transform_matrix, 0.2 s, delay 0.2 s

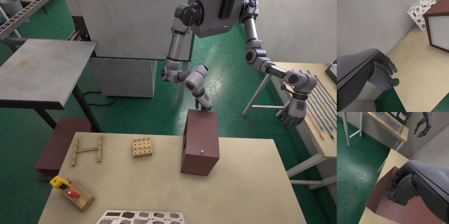R 442 -291 1089, -11 -12 -99, 57 80 -16, 17, tips 13 27 123, 21 58 125, 5 59 123, -11 40 65, -27 38 59. L 711 65 1112, 3 -2 -100, -76 65 -4, 16, tips 15 -31 124, 22 -62 125, 5 -62 125, -12 -63 122, -32 -64 110. Base. Camera 918 -745 1855, -54 28 -79, 41 91 3
right matrix: -0.813 0.573 -0.106 0.442 0.582 0.804 -0.119 -0.291 0.017 -0.159 -0.987 1.089; gripper: 0.017; thumb: 0.013 0.027 0.123; index: 0.021 0.058 0.125; middle: 0.005 0.059 0.123; ring: -0.011 0.040 0.065; little: -0.027 0.038 0.059
left matrix: -0.646 -0.763 0.027 0.711 -0.763 0.646 -0.023 0.065 0.000 -0.036 -0.999 1.112; gripper: 0.016; thumb: 0.015 -0.031 0.124; index: 0.022 -0.062 0.125; middle: 0.005 -0.062 0.125; ring: -0.012 -0.063 0.122; little: -0.032 -0.064 0.110
base: 0.000 0.000 0.000

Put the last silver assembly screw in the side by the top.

right matrix: -0.813 0.573 -0.105 0.443 0.582 0.805 -0.116 -0.289 0.018 -0.156 -0.988 1.087; gripper: 0.038; thumb: 0.015 0.024 0.124; index: 0.023 0.078 0.124; middle: 0.005 0.076 0.125; ring: -0.011 0.040 0.066
left matrix: -0.646 -0.763 0.028 0.712 -0.763 0.646 -0.022 0.066 -0.001 -0.036 -0.999 1.112; gripper: 0.017; index: 0.021 -0.062 0.126; middle: 0.005 -0.062 0.126; ring: -0.013 -0.063 0.122; little: -0.031 -0.064 0.110
base: 0.000 0.000 0.001
